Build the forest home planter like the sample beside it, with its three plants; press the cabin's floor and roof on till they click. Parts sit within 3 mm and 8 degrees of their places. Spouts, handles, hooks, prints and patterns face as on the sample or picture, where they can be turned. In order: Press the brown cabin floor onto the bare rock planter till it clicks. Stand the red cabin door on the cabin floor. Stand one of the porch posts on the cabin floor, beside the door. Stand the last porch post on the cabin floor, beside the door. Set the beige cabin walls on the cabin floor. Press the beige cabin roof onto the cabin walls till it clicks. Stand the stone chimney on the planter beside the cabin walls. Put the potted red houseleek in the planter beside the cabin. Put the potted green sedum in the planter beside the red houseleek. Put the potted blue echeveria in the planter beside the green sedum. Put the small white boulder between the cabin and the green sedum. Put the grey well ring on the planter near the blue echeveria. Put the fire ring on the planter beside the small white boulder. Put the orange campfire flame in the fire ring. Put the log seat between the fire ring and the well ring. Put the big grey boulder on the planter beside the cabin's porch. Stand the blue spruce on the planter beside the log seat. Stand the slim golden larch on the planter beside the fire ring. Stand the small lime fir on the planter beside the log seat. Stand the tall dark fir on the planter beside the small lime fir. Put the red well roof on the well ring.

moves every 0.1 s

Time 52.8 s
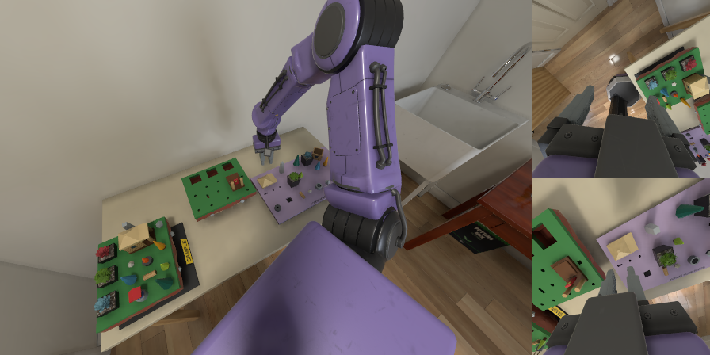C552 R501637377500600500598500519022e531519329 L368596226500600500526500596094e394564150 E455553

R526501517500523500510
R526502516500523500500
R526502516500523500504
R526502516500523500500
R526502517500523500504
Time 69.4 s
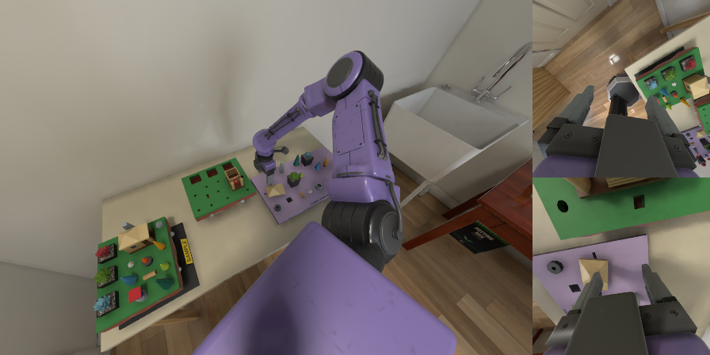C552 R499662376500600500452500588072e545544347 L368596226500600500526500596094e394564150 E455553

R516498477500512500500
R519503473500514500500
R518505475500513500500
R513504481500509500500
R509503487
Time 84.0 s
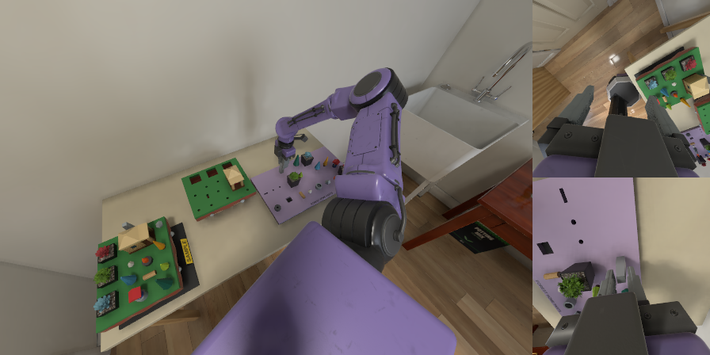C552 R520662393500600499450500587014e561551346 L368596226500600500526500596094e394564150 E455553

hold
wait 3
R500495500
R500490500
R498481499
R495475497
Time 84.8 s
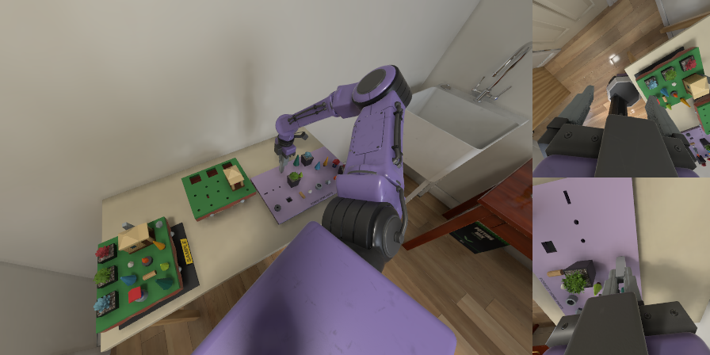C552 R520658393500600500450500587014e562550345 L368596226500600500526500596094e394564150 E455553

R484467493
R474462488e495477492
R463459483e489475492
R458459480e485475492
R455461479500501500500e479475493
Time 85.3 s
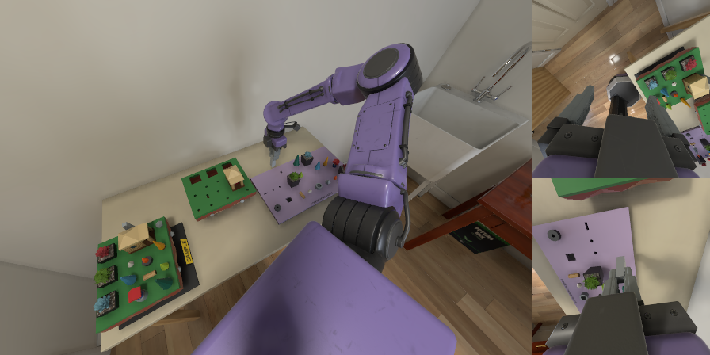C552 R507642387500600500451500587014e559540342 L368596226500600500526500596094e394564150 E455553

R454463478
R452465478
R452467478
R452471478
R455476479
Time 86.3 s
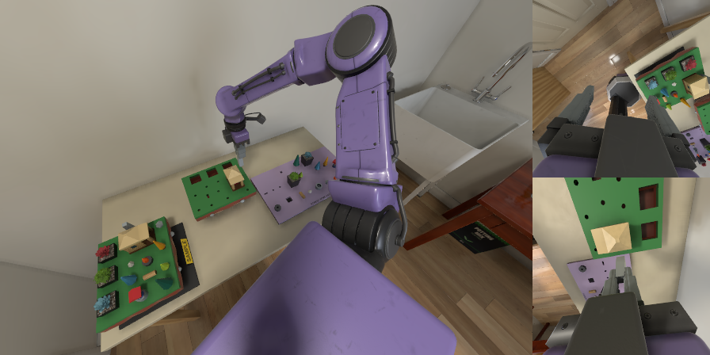C552 R475624373500600500451500587014e539527337 L368596226500600500526500596094e394564150 E455553

hold
R500500500
hold
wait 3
R500507500
R500515500
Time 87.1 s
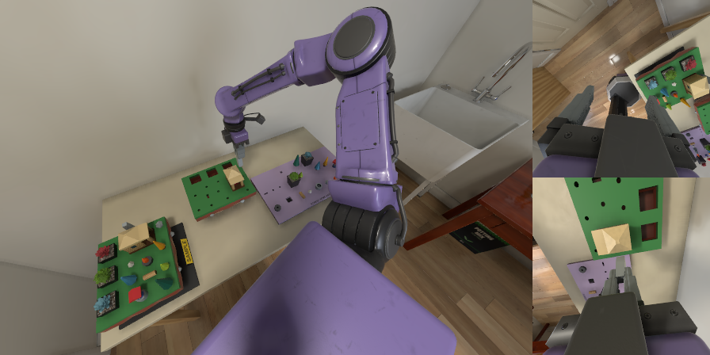C552 R475624373500600500451500587014e539527338 L368596226500600500526500596094e394564150 E455553

R500526500
R501532500
R501535500
R501534500500501500500
R500528500
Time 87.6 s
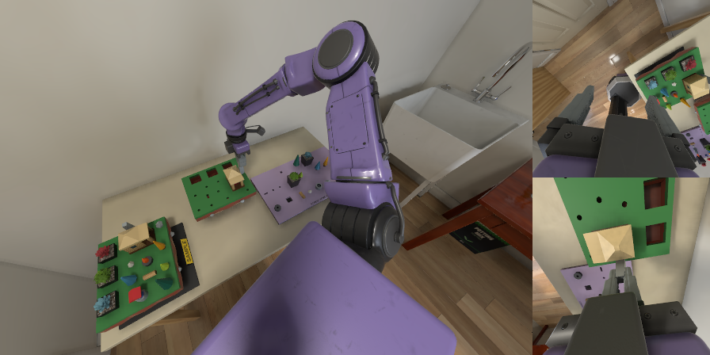C552 R475637372500600500451500587014e534532341 L368596226500600500526500596094e394564150 E455553

R500521500
R500515500
R500512500
hold
R500505500
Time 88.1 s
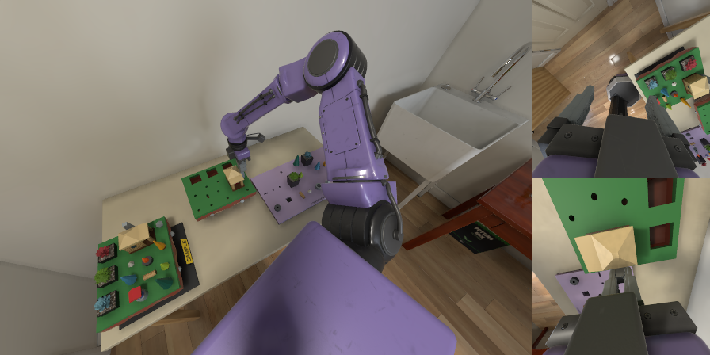C552 R475644373500600500452500588014e531535343 L368596226500600500526500596094e394564150 E455553

hold
hold
R500502500
R500501500500500500510
R500500500500500500507
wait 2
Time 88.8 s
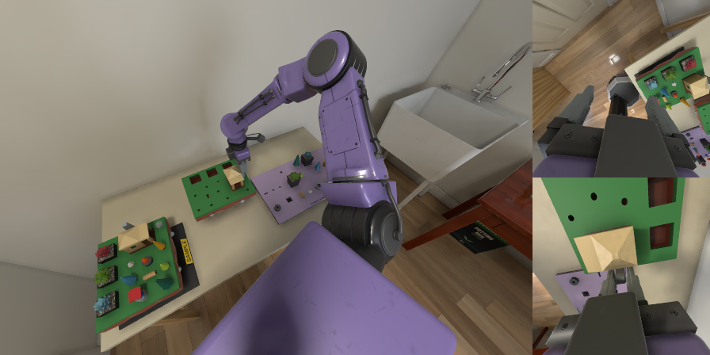C552 R475644372500600500452500588021e532535342 L368596226500600500526500596094e394564150 E455553

hold
hold
hold
hold
R500493500
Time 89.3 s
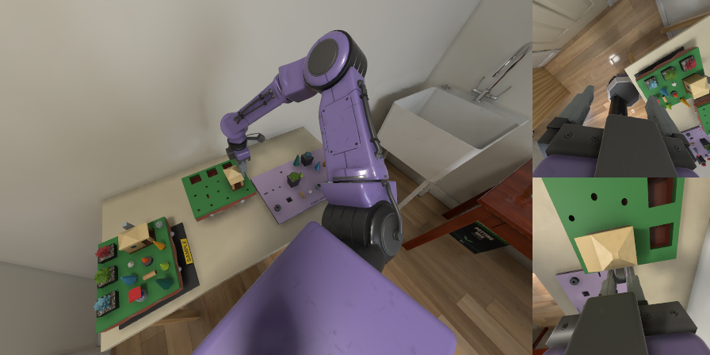C552 R475644372500600500452500588021e532535342 L368596226500600500526500596094e394564150 E455553

R501485500
R504477501500501500500
R509475501500504500500e517489494
R522479503500510500500
R535487504500517500500
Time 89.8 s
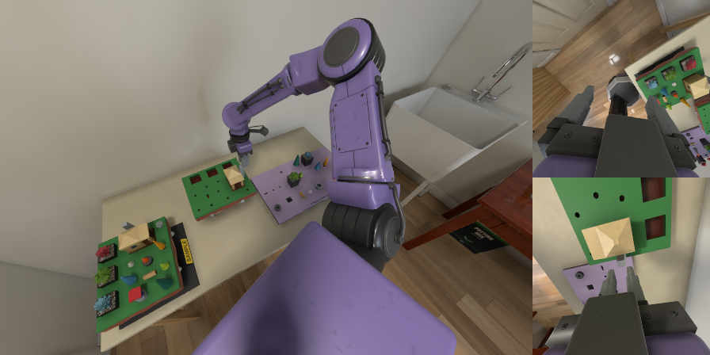C552 R479635373500600500458500591021e537531340 L368596226500600500526500596094e395564150 E455553

R546495506499522500500
R549499506499523500500
R550502506500524500500
R550504506500523499500
R550506506500524499500
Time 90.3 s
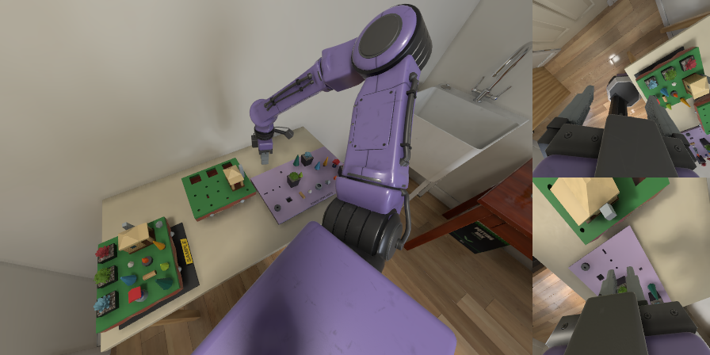C552 R500635376499600500492500600021e550526336 L368596226500600500526500596094e394564150 E455553

R549506507500523499503e523496491
R549507507500524499500
R550508506500523500505
R550509506500523499500
R550509506500523500505e505493492
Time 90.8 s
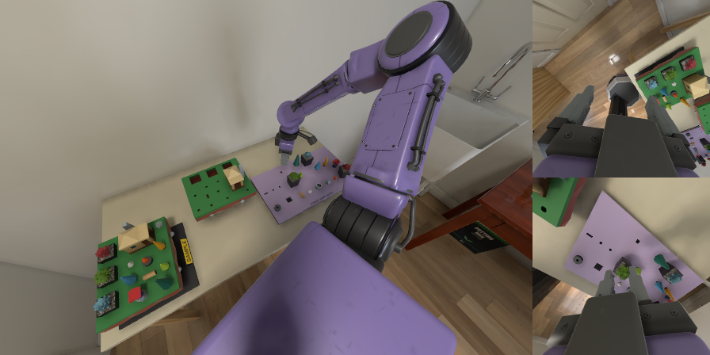C552 R522638378500600500527500596034e559525331 L368596226500600500526500596094e394564150 E455553

R549509506499524499500e495491493
R550508507500524499506e491491495
R549509506500523499500e491495498
R550509507500523499505e492497500
R550510507500523500500e492501503
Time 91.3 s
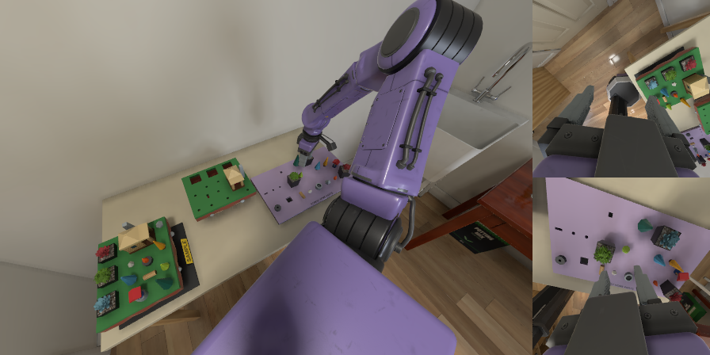C552 R544642381500600500559500580045e557522330 L368596226500600500526500596094e394564150 E455553

R550510507500524500506e497504505
R550511506500523500500e500506507
R549511506500523499505e505509507
R550511506500523499500e509511507
R549511507500524499504e511513507
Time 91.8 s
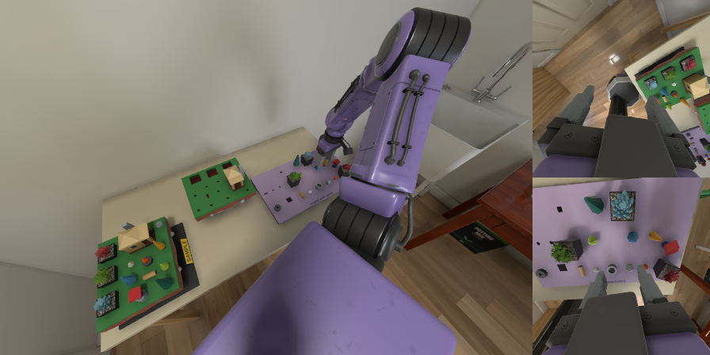C552 R565647384500600499584500555060e558525332 L368596226500600500526500596094e394564150 E455553

R550511506500524500500e513515508
R550512506500523500500e510516509
R550512506500523500500e509518510
R548511506500522499500
R542510505500520499500
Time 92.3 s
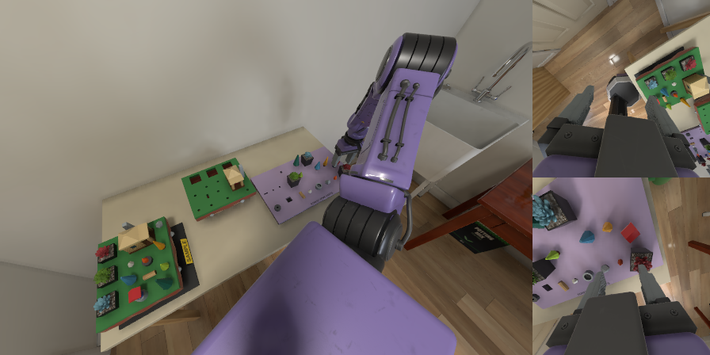C552 R587652386499600499597501522060e563533336 L368596226500600500526500596094e394564150 E455553

R534508505501517499500
R524506503501512500500
R516504502501507500500
R508502501500503500500
hold
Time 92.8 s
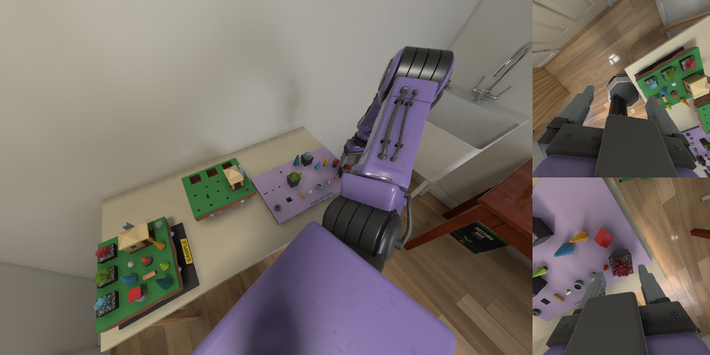C552 R595654388500600500600500508060e567538338 L368596226500600500526500596094e394564150 E455553

hold
hold
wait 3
R499506499500501500500
R499512499
R500522499
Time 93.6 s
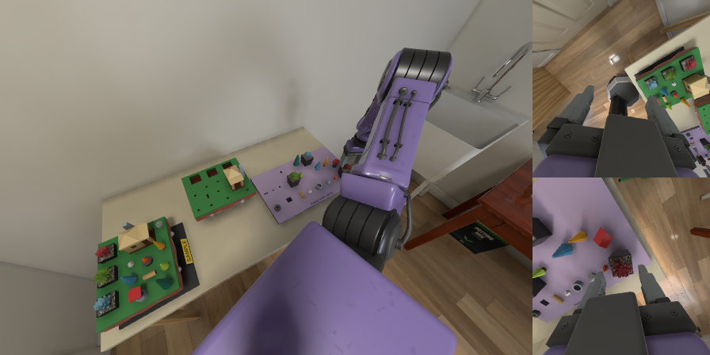C552 R595656387500600500600500507060e567539338 L368596226500600500526500596094e394564150 E455553

R500527500
R500526500500501500500
R500519500
R500510500
hold
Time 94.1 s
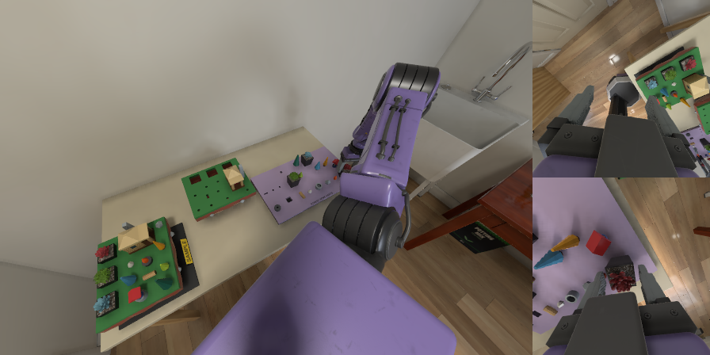C552 R595665387500600499600500506060e569545340 L368596226500600500526500596094e394564149 E455553

hold
hold
R500500500500500500497
R500500500500500500496
R500500500500500500497
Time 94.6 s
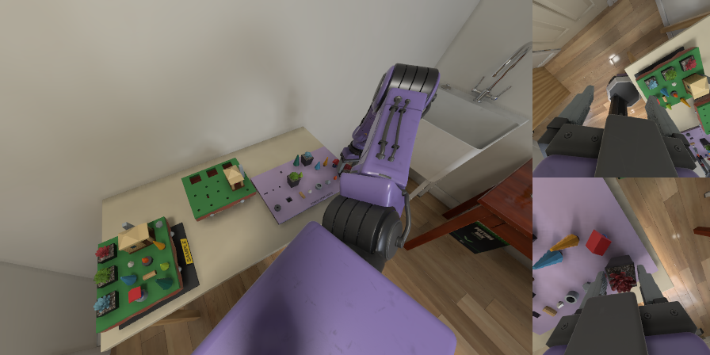C552 R595665387500600500600500507056e569546341 L368596226500600500526500596094e394564150 E455553

hold
R500499500500500500497
hold
R500500500500500500497
hold
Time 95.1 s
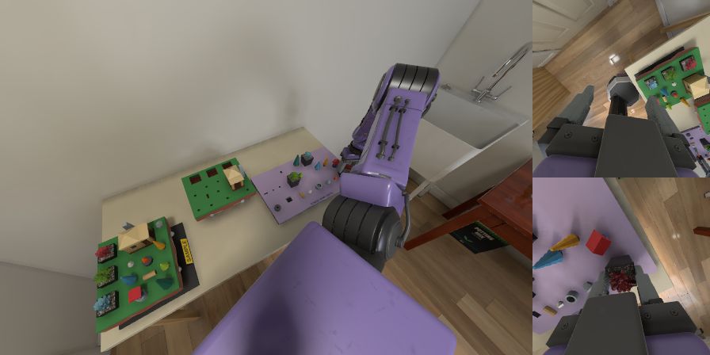C552 R595665387500600500600500507048e569545341 L368596226500600500526500596094e394564150 E455553

R500500500500500500497
hold
R500500500500500500497
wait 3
R500493500
R499485500
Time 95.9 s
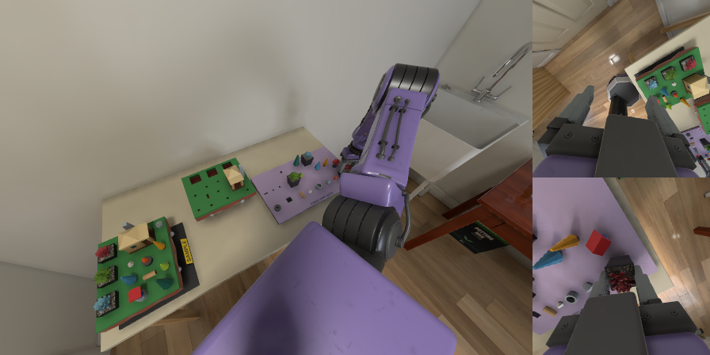C552 R595665387500600500600500507045e569545341 L368596226500600500526500596094e394564150 E455553

R490473500
R478465499
R460463500500498500500
R447468500500496500500
R438475500500494500500
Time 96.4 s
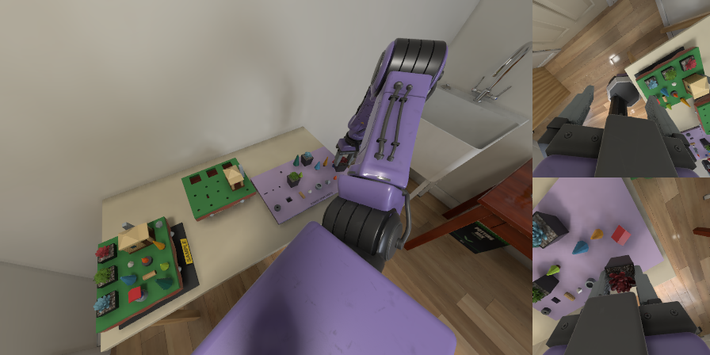C552 R584652387500600500600500508045e561533338 L368596226500600500526500596094e394564150 E455553

R435481499500493500500
R434484499500493500500
R434487499499493500500
R433488500499493500500
R433490499499493501500
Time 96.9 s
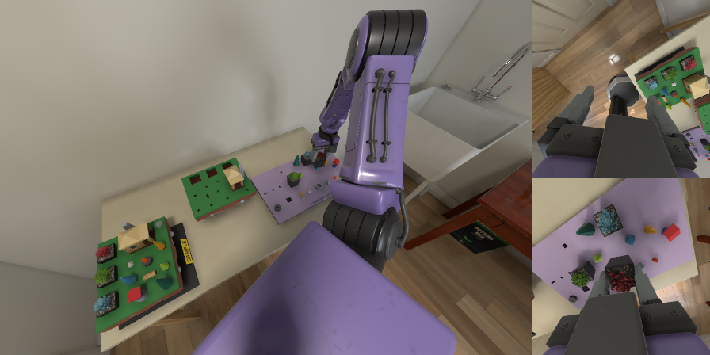C552 R556645387501600500598499519045e544525335 L368596226500600500526500596094e394564150 E455553

R432491500500493501500
R433492499500493501500
R433492500500493500500
R433493499500493500500
R433494500500493500500
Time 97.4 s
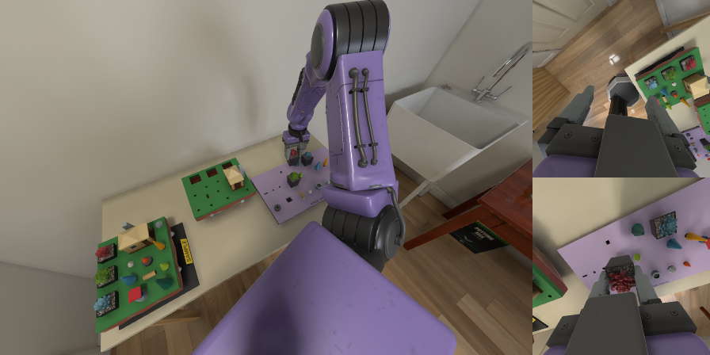C552 R526641387501600500596499529045e528523332 L368596226500600500526500596094e394564150 E455553

R432495500500494501500
R432496500500494501500
R432496500500493501500
R433497499500493501500
R433498499500493501500
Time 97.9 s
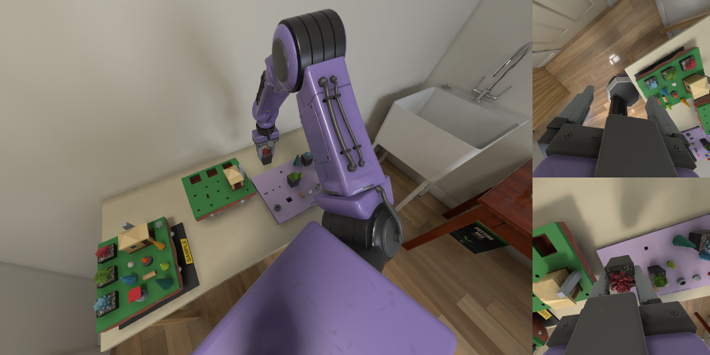C552 R497639387501600500592500539045e514526330 L368596226500600500526500596094e394564150 E455553

R433499499500493501500
R433500500500493500500
R434501500500494500500
R438502500500495500500
R447503499
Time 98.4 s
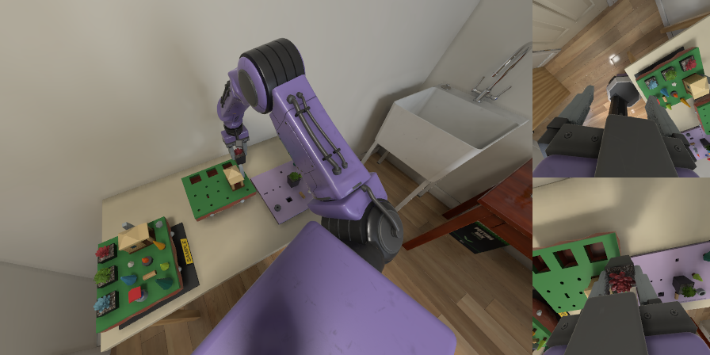C552 R468640387501600499588499547045e500534329 L368596226500600500526500596094e394564150 E455553

R459503499
R473503500
R484502500
R492501501
hold
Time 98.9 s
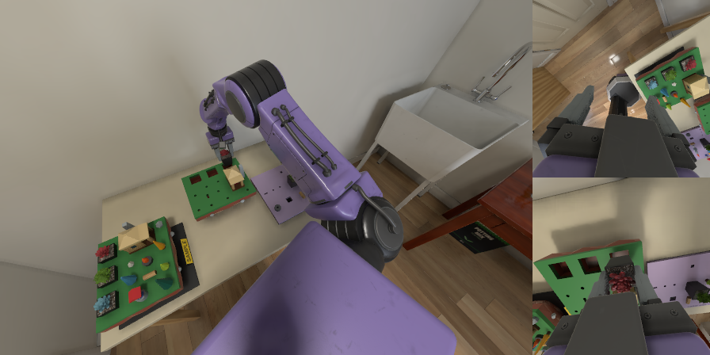C552 R455641387501600499588500548045e495541329 L368596226500600500526500596094e394564150 E455553

hold
hold
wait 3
R501505499
R501510499
R501517498
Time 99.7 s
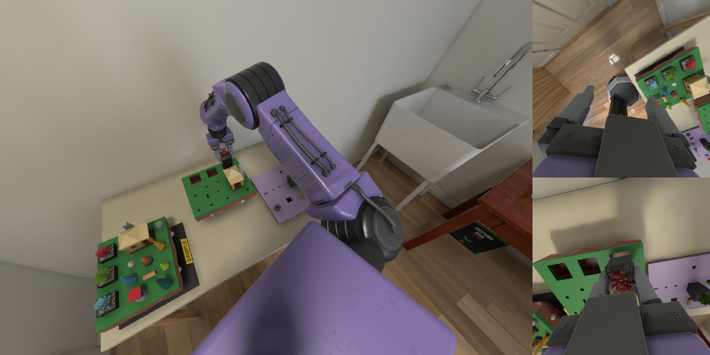C552 R455643387500600500588500548045e495542329 L368596226500600500526500596094e394564150 E455553

R501520499
R501522499
R500521500
R500520500
R500518500
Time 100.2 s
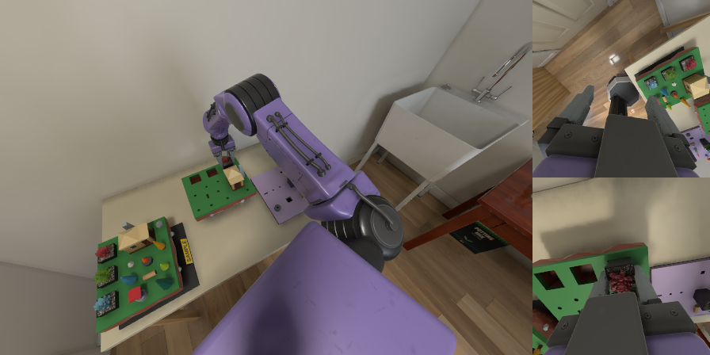C552 R455652387501600499588500548045e493547331 L368596226500600500526500596094e394564150 E455553

R500515500
R500511500
R500506500
hold
hold
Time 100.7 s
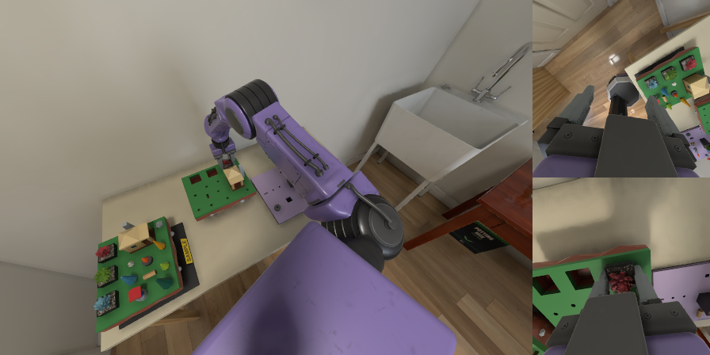C552 R455655387500600500588500548045e493550332 L368596226500600500526500596094e394564150 E455553

hold
R501502500
R501500500500499500511
hold
hold
hold
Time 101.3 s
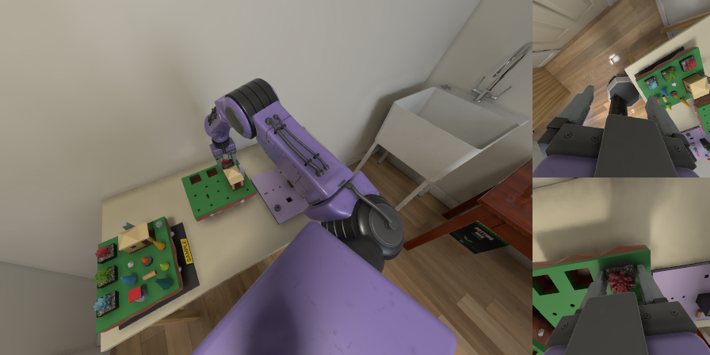C552 R456655387500600500587500549056e493549332 L368596226500600500526500596094e394564150 E455553

hold
hold
hold
R500494500
R500485500
R500470500
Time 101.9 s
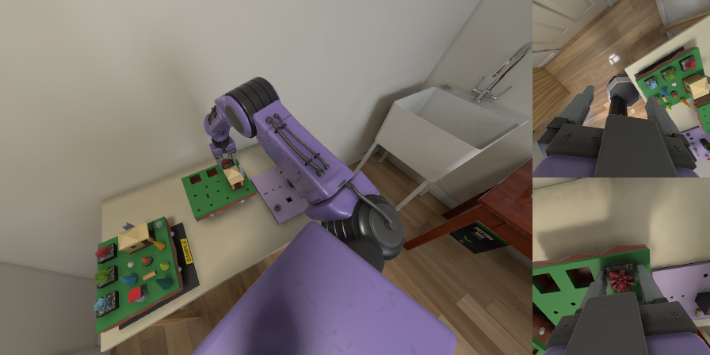C552 R456653387500600500587500549056e493548331 L368596226500600500526500596094e394564150 E455553

R503459499
R514455497500501500500
R528459495
R545471493e522460488
R557482492500502500500
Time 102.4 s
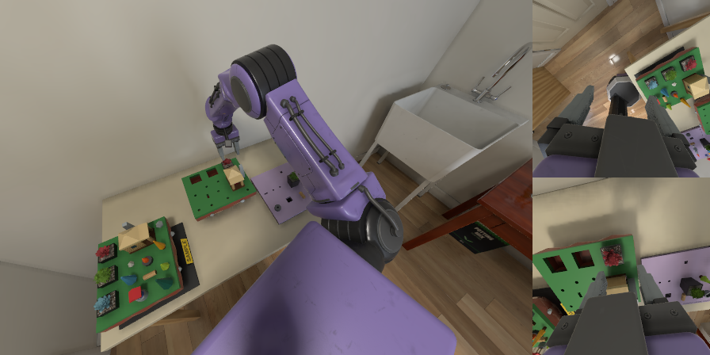C552 R463637386500600500588500548056e500533327 L368596226500600500526500596094e395564150 E455553

R564493490
R565499490500502500500
R565504489499502500500
R565507490
R564511490499502499500
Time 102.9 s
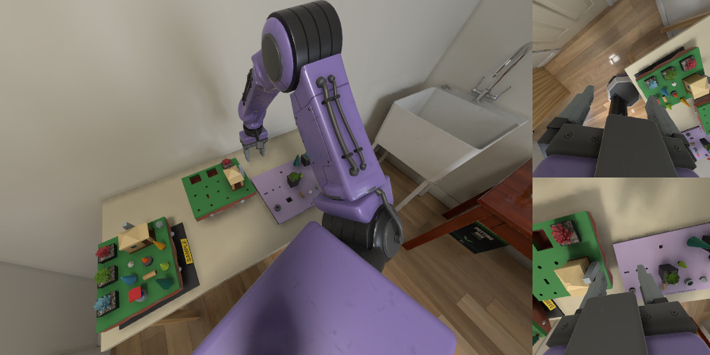C552 R491636381499600500589501546056e513522326 L368597226500600500526500596094e394564150 E455553

R564513490500502499503
R563516490500502499500
R562518490500502500500
R559522490500502500500
R554523491
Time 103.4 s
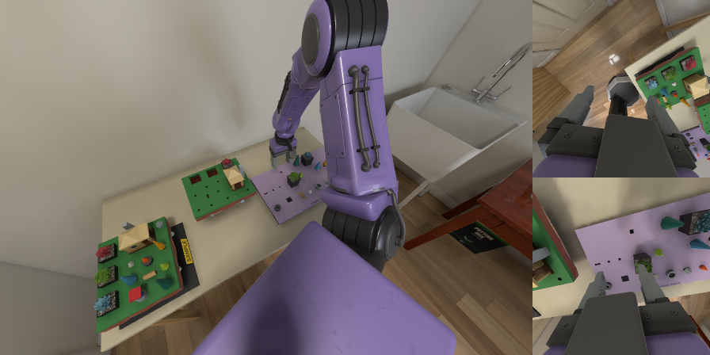C552 R518643377499600500590501543059e527520329 L368597226500600500526500596094e394564150 E455553

R543523493500501499500
R532521495
R519517497
R510512498
R504506500
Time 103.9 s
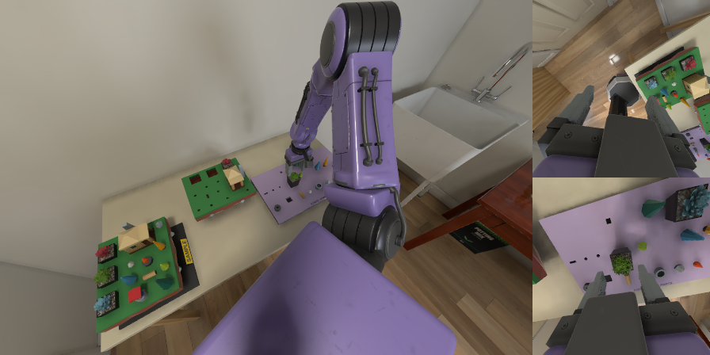C552 R532652374500600500591500542059e534523334 L368596226500600500526500596094e394564150 E455553

hold
hold
R500500500
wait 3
R500507500
R500515500
